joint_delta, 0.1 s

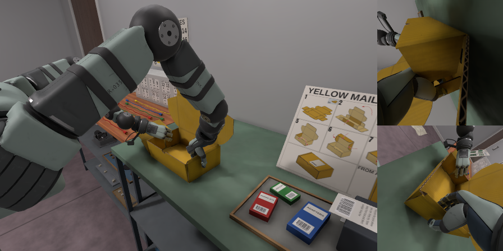R joints 127 1 -2 97 -34 -17 -71, 514 -109 899, 9 -10 -99, 17 98 -8, 37, tips 13 18 104, 17 67 105, 4 67 105, -10 69 102. L joints 108 37 28 113 -27 29 -145, 556 120 896, 81 7 -58, -15 99 -8, 0, tips 8 -33 104, 21 -41 104, 5 -38 53, -8 -36 47. Torso joints 728. Base. Camera 109 -563 1317, 57 71 -41, 76 -65 -6

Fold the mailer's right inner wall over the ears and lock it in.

R478525487490464524425494t500504500i500496500m500495500r500500500 L496499499499497501494501t505482493i495511495m500500500r500500500 B500500500
